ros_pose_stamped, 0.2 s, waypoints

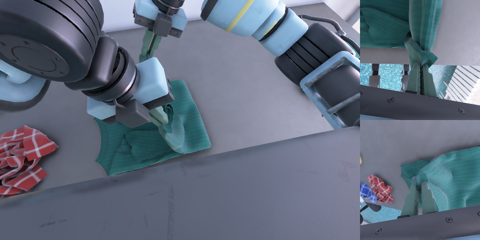R 563 0 950, -1 46 -89, 1 -89 -46, 8. L 339 -3 972, 0 -33 -94, 0 -94 33, 3. Base. Head -12 63. Camera 189 -13 1251, 44 -9 -89, -20 -98 0
right_pose: {position: {x: 0.5633, y: -0.0002, z: 0.9503}, orientation: {x: -0.972, y: -0.005, z: 0.005, w: 0.235}}
right_gripper: {position: 0.0081}
left_pose: {position: {x: 0.3394, y: -0.0033, z: 0.9720}, orientation: {x: 0.986, y: 0.000, z: 0.002, w: 0.169}}
left_gripper: {position: 0.0031}
base: {forward: 0.0000, left: 0.0000, turn_left: 0.000}
head: {pan: -0.202, tilt: 1.100}

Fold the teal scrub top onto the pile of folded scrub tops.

right_pose: {position: {x: 0.5601, y: 0.0199, z: 0.9314}, orientation: {x: -0.973, y: -0.005, z: 0.002, w: 0.230}}
right_gripper: {position: 0.0077}
left_pose: {position: {x: 0.3369, y: 0.0147, z: 0.9459}, orientation: {x: 0.985, y: 0.000, z: 0.001, w: 0.174}}
left_gripper: {position: 0.0007}
base: {forward: 0.0000, left: 0.0001, turn_left: 0.000}
